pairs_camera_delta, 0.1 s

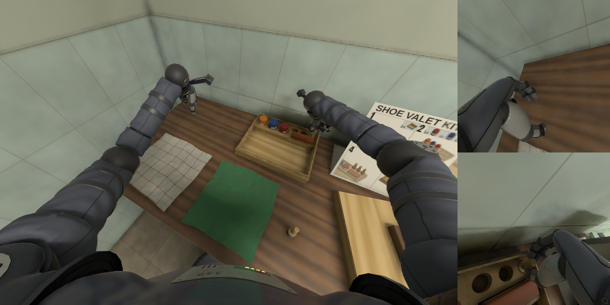R 417 -103 736, 4 62 78, 96 -24 15, 17, tips 15 31 124, 24 62 125, 6 63 125, -10 41 62, -21 39 55. L -163 -207 706, 0 61 79, 13 79 -61, 51, tips 15 -14 124, 24 -79 125, 7 -80 126, -10 -40 66, -21 -40 59. Base. Head 4 52. Camera 584, 0 -62 -79

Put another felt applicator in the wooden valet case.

R: position x=+0 y=-4 z=-6 thumb thumb_x=+1 thumb_y=+0 thumb_z=+0 index index_x=+0 index_y=+0 index_z=+0 middle middle_x=+0 middle_y=+0 middle_z=+0 ring ring_x=-1 ring_y=+0 ring_z=+2 little little_x=+0 little_y=+0 little_z=+3 | L: position x=+0 y=+0 z=+0 grip=+1 thumb thumb_x=+0 thumb_y=+0 thumb_z=+0 middle middle_x=+0 middle_y=+0 middle_z=+0 little little_x=+0 little_y=+0 little_z=+0 | base forward=+0 left=+0 turn_left=+0.0
